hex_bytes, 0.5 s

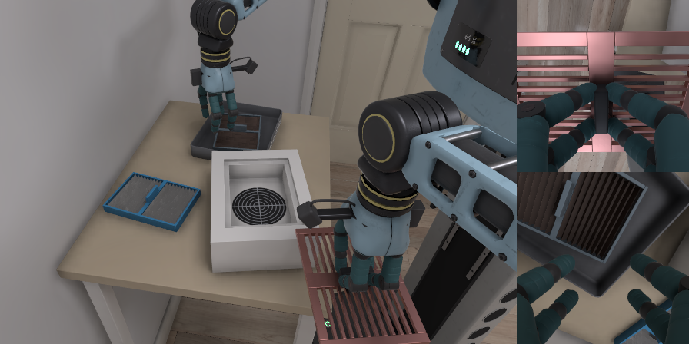R -74 445 713, 0 100 1, 41 1 -91, 46, tips 19 -31 131, 19 31 131, -19 31 131, -19 -31 131. L 146 403 282, 0 100 1, -8 -1 100, 4, tips 19 9 130, 19 -12 129, -19 -11 129, -19 10 131. Base. Camera 543, 3 64 76, 100 -4 0

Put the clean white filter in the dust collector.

30BA998288147FB2859458008008008008008008008008008008008007FB7FE7FF800800800FFF800800800800800800800800800800800800800800800
